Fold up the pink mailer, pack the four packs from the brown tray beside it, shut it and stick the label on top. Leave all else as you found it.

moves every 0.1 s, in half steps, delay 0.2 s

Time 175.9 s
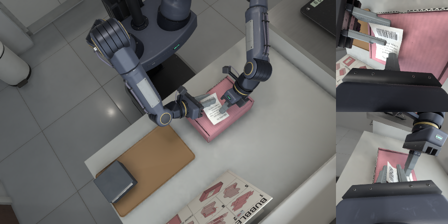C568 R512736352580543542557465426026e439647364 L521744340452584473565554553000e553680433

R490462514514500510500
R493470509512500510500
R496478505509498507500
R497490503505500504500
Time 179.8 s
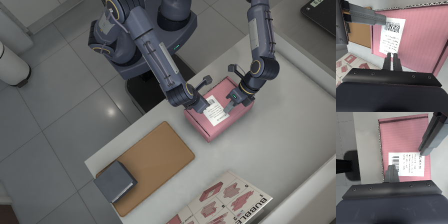C568 R503739349534590526560500420006e450640389 L527739340453584473566554553013e552680432

R438458442500500500540e473494478 L558464579500500500540
R435458444500500500538e473496478 L558462579500500500531
R436458442e474498476 L560462580
R439460445e475500472 L556464574
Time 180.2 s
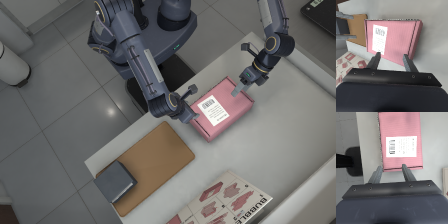C568 R490731337534590526561500420063e443637384 L539731356453584473566554553071e557674448

R447466452e480500476 L548468564
R459472463e485502481 L537476552
R476486481e493504488 L521486529
R490496493e500504494
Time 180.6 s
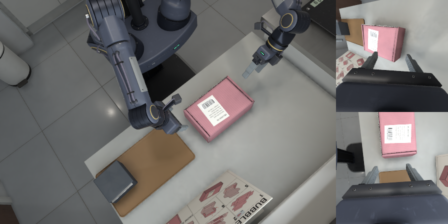C568 R479723326534590526561500420080e437637379 L550724371453584473566554553080e559669462

L499498502
hold
R499498502
hold
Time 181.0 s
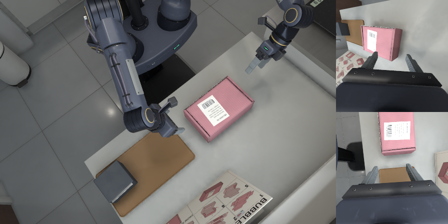C568 R477722325534590526561500420080e436637378 L552723373453584473565554553080e559668465

hold
hold
hold
hold
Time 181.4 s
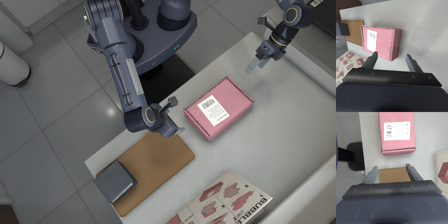C568 R477722325534590526561500420080e436637378 L552723373453584473565554553080e559668465

hold
hold
hold
hold
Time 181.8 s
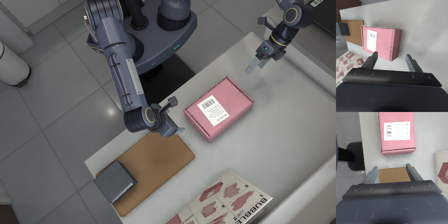C568 R477722325534590526561500420080e436637378 L552723373453584473565554553080e559668465

done
